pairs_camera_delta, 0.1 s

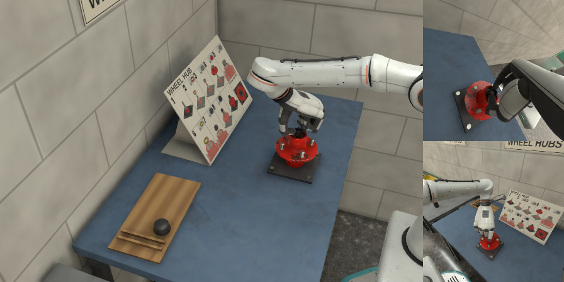R 278 -24 1394, 4 77 64, 96 -21 19, 10, tips 24 44 154, 26 86 156, 9 64 89, -15 60 79, -31 59 73. Base. Camera 1015, -3 -77 -64

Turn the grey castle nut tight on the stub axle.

position x=+0 y=+2 z=+0 rotation rx=+0.2 ry=+20.5 rz=+16.9 grip=-10 thumb thumb_x=+0 thumb_y=+9 thumb_z=-3 index index_x=+1 index_y=-9 index_z=-4 middle middle_x=+0 middle_y=-1 middle_z=+0 ring ring_x=+0 ring_y=+0 ring_z=+0 little little_x=+1 little_y=+0 little_z=+1 | base forward=+0 left=+0 turn_left=+0.0
